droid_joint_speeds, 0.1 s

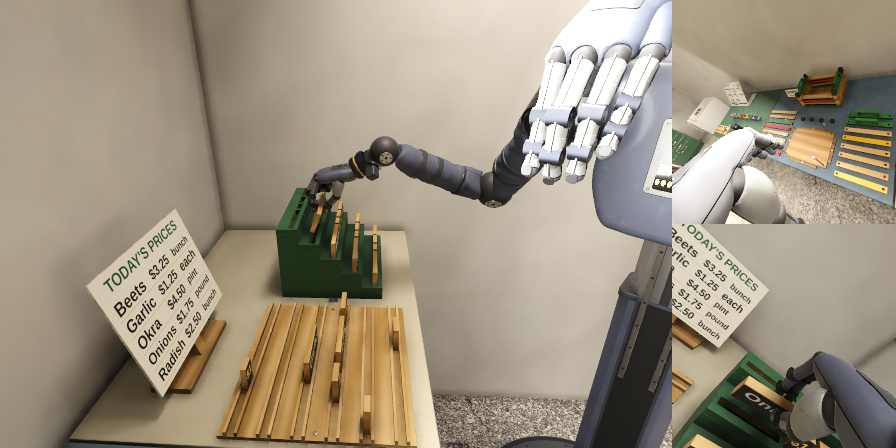R joints -35 29 67 114 34 -58 12, 248 -708 229, 18 -31 -93, 62 -70 35, 7, tips 15 34 125, 24 56 126, 6 57 125, -10 43 56, -22 41 51. L joints 118 7 -81 87 81 -97 79, 505 -68 535, 0 0 -100, -100 0 0, 96, tips 15 12 123, 21 -106 124, 4 -106 125, -13 -107 122, -28 -104 102. Torso joints 803. Base. Camera 900 52 633, -62 -67 -41, -72 69 -3

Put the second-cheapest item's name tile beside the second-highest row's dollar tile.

[0.09, -0.01, -0.12, -0.07, -0.15, -0.05, 0.09, 1.00, 0.000, 0.000, 0.000, 0.000, 0.000, 0.000, 0.000, 0.000, 0.000, 0.000, 0.000, 0.000, 0.000, 0.000, 0.000, 0.00, 0.00, 0.00, -0.01, 0.00, 0.00, -0.01, 0.00, 0.000, 0.000, 0.000, 0.000, 0.000, 0.000, 0.000, 0.000, 0.000, 0.000, 0.000, 0.000, 0.000, 0.000, 0.000, -0.001, 0.000, 0.000, 0.00]
